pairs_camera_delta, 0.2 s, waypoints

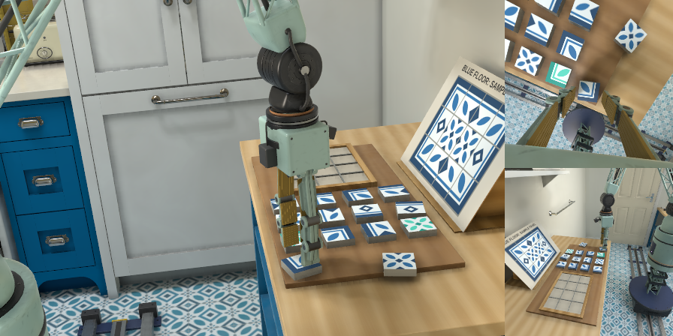R 88 139 1220, 8 92 38, 39 32 -86, 70. Camera 667, -8 -92 -38

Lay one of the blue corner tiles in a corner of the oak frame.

position x=+0 y=+0 z=+0 rotation rx=-0.2 ry=+0.1 rz=+0.0
